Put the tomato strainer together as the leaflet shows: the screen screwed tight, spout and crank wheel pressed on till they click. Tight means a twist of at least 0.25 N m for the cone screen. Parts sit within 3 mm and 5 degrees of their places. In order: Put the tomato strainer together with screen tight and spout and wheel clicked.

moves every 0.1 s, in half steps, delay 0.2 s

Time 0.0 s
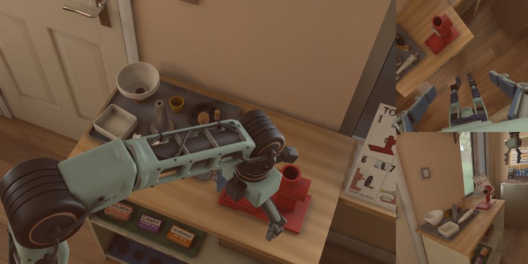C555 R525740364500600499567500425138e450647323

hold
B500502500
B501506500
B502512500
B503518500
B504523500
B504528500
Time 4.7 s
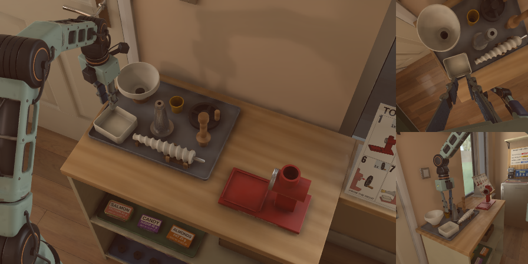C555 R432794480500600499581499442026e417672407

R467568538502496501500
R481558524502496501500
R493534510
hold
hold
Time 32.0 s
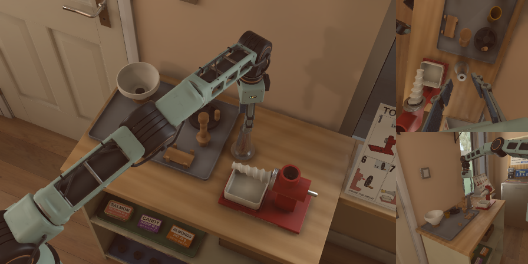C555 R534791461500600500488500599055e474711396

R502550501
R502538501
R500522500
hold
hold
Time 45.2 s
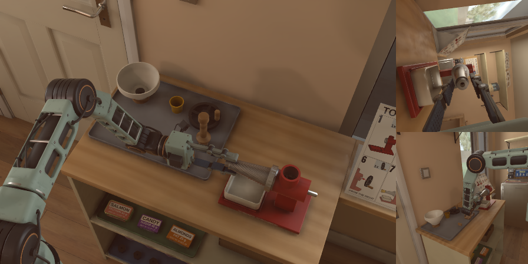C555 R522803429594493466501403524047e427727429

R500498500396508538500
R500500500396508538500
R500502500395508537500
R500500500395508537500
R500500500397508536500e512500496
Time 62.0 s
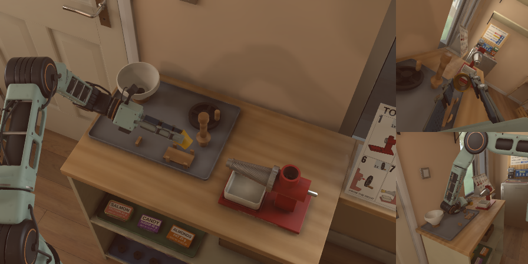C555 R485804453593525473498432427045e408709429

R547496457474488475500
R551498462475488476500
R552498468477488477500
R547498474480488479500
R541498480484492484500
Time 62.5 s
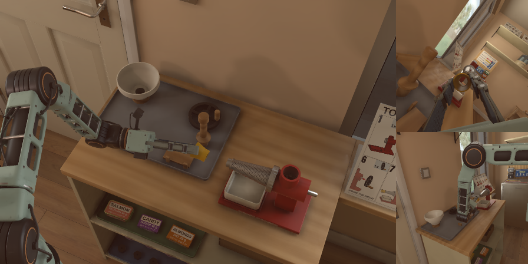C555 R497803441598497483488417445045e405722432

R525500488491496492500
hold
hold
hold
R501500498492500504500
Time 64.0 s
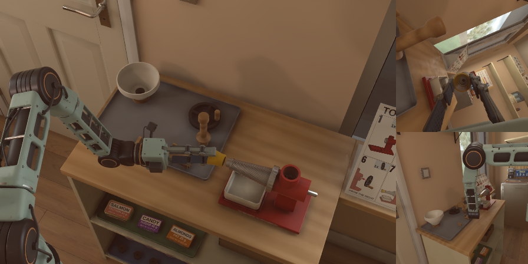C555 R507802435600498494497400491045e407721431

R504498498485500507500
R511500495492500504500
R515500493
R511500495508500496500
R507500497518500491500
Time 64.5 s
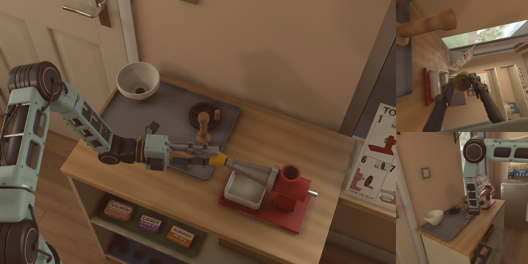C555 R509802434600505494506401509045e409715430

R507500497522500489500
R507498497522500489500e508520503
R507500497523500491500
R508502498524500490500
R508502498522500489500
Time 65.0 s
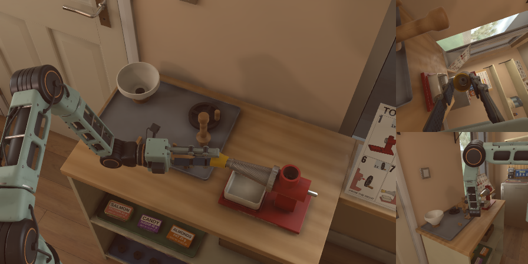C555 R509802434600499495499400495045e409719431

R510502500521500490500
R511498502523500491500
R511496502524500490500
R510496500522498489500
R509496497522498489500
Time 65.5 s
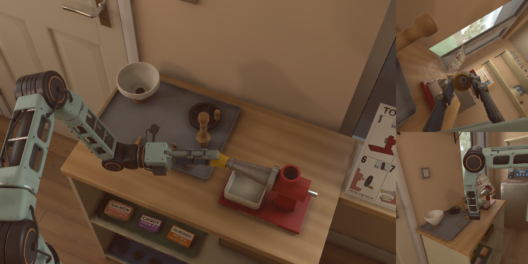C555 R509803434599492493491404474045e410725432

R508496496522500489500
R508498496521502490500
R507502497513500495500
hold
hold
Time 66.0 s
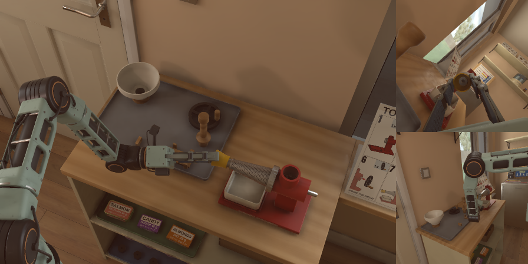C555 R510803434598484491482412456044e410731432

hold
R511500495
R520500492
R524500490
R528500488
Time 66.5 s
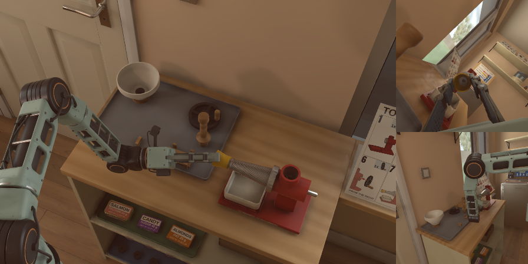C555 R511803434598484491482413454044e411731432

R528500488
hold
hold
hold
R513500492
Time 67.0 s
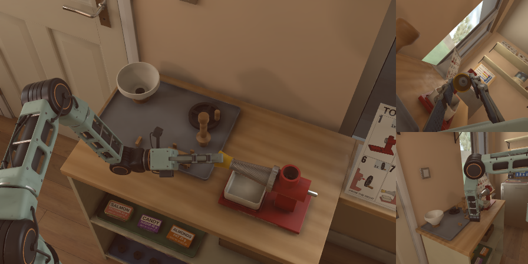C555 R513803433598484492482413453044e411732432

R505500496
R497500501
R492500502
R491500503
hold
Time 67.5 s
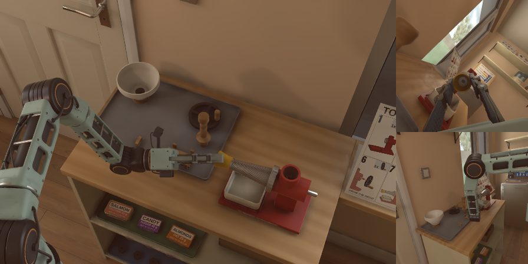C555 R513803433598484492482413454044e411732432

hold
R497500501
hold
R497498501
hold
R500500500
hold
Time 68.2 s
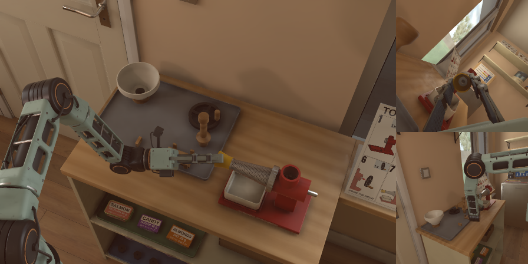C555 R513803433598484491482413454044e411732432

hold
hold
R500500500500500500524
hold
hold
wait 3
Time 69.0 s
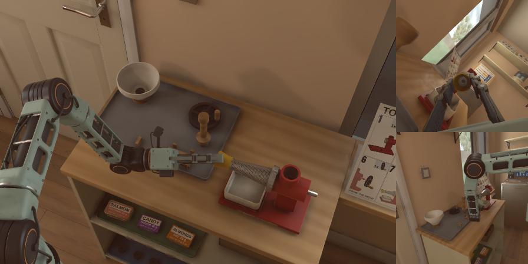C555 R513803433598484491482413454048e411732432

hold
hold
R493500503
R469500513
R442500523501498506500
R434498529502496518500
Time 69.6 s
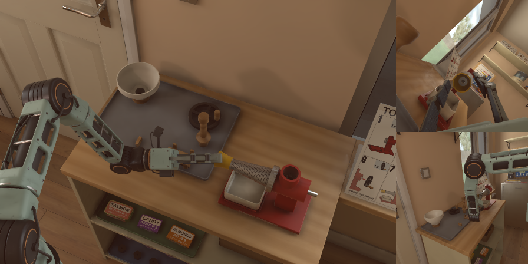C555 R513803433598484491482413454068e411732432

R437496532503494531500
R445492535504494537500
R448486540504494537500
R455478544503494534500
R464470548503492534540
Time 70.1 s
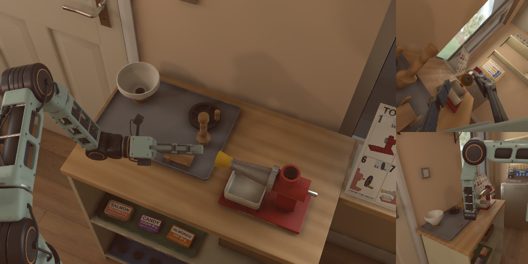C555 R497802441600504495501412452068e403715430

R478462550504492537540
R491456548504494537540
R504454547504494537540
R513452545504492537535
R520450545504492537500
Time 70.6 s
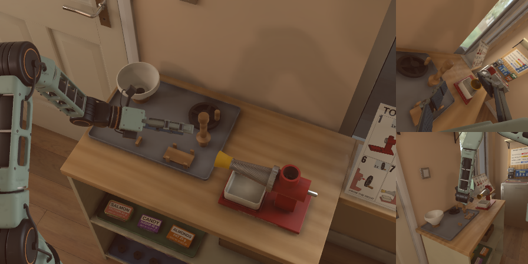C555 R488793454593537503533420450095e407687420

R525454544504492537500
R529466549504492537500
R533482554505492535500
R532506556505492535500
R528528551504492537500
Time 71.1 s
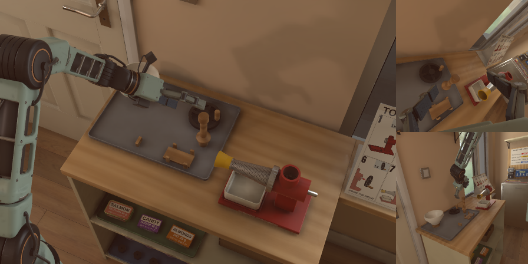C555 R494781467575565510561438451130e420669404

R523548545504490537500
R518558537505490535500
R513564531505492535500
R512568525504492537500
R510572521504490537500
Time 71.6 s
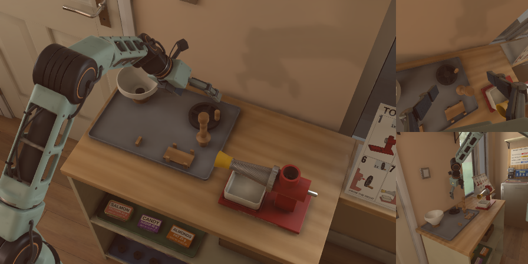C555 R501789480548586517581464454130e441676402

R508570520505490535500
R505566518503492534500
R504556512502494528500
R501534506503496517500
hold
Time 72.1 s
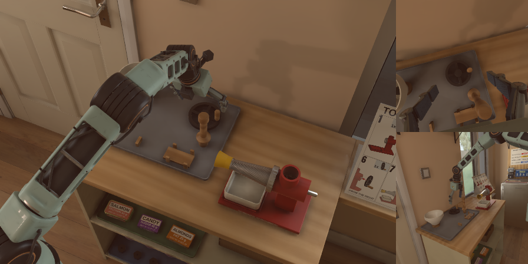C555 R503806486517596522591493459130e464695399

hold
hold
R500502500
hold
R499518504
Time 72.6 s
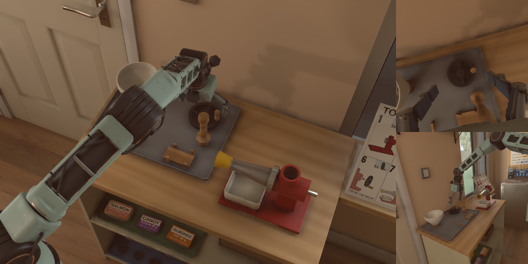C555 R503811487510597524592501461130e468700398

R499542512
R501562520e504554522
R502572521e502564526
R505568518e497560525
R504560515e498556520
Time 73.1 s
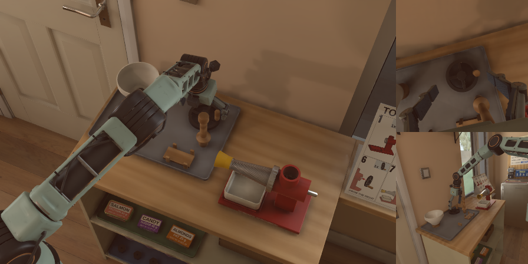C555 R503822490509597524592501461130e469711403

R502538511e500538510
R502518504
hold
R501498498501500498460
R500500500498500499460
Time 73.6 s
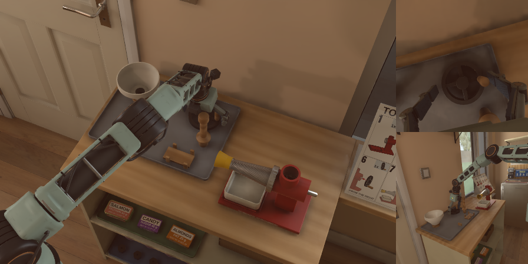C555 R504831492510597524592500461130e469720405

R500500500500500500460
R500500500500500500460
R500500500500500500460
R499500502500500500490
R500500500500500500490
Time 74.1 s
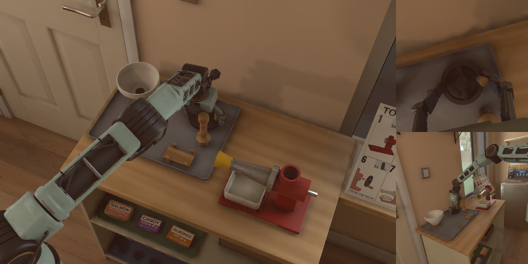C555 R504831492510597523592500461108e468719405

R500500500500500500490
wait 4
R500470500501502506500
R498438499503504514500
R500408500504506522500
R498394499504508529500
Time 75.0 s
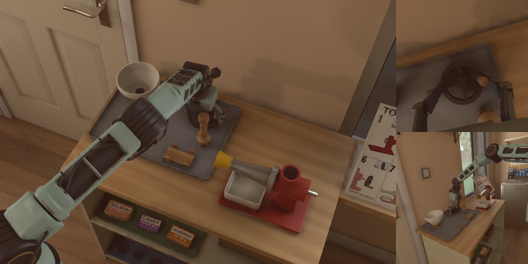C555 R504828492508597524591503460107e469718405

R497384498505508535500
R496384495505508538500
R498384492505508538500
R498386489505508538500
R497390476505508535500
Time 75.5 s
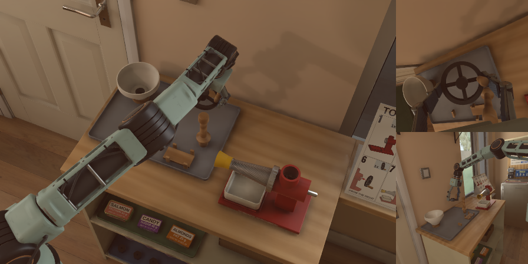C555 R504796491479593529582533453107e474713397

R497400462505508535500
R499422434505510538500
R500448408505510538500e553476405
R502468392505508538500e554482389
R501482389504508537500e546494391
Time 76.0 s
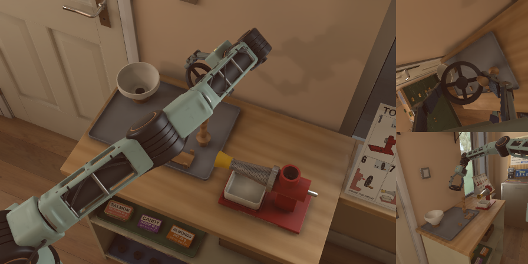C555 R503774480455582536564557449107e479710390

R501492403503506531500
R500496422502504526500
R501498457501502516500
R499500484
hold
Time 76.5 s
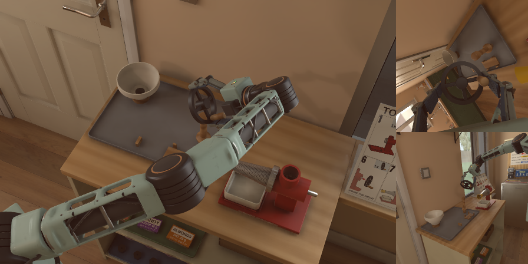C555 R504770456438566543543574448107e489707363

hold
hold
B502498500
B504494500
B507490500
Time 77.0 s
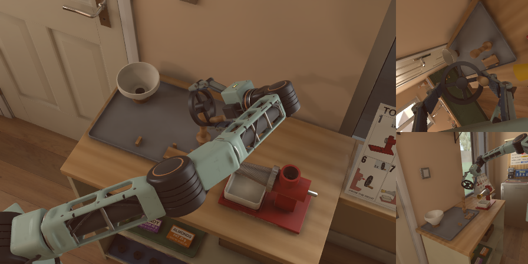C555 R504770455437565542542575448107e490708362

B510486500
B514481500
B517478500
B519474500
B521471500
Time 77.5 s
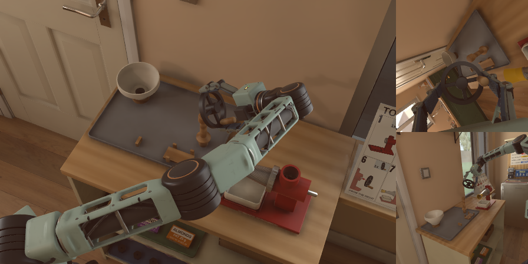C555 R512770453437565542542574448107e497708360

B522469500
B524468500
B525466500
B527464500
B528462500
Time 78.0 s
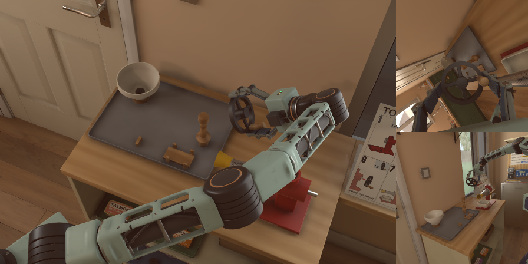C555 R535770449437565542542574448107e521708355

B528461500
B528461500
B527463500
B527464500
B526465500
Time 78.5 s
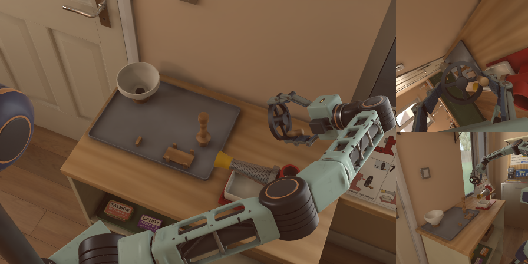C555 R558770444437565542542575448107e541708351

B524467500
B522469501
B521472501
B519475500
B516478499
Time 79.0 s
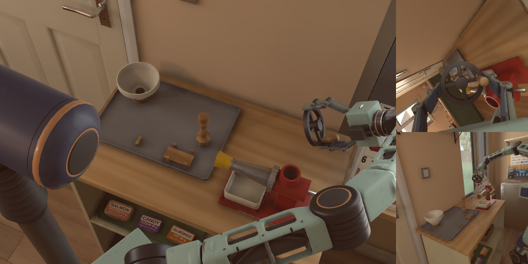C555 R580770439437565542542575448107e564708346

B513481500
B511485500
B508489500
B505493500
hold
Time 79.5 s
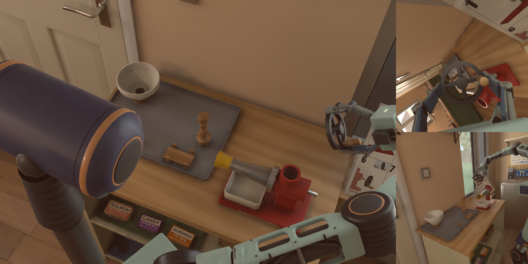C555 R592770436437565542542575448107e578708343

hold
R499498494
R500500471502502508500
R502502441504506519500
R503510415505508528500
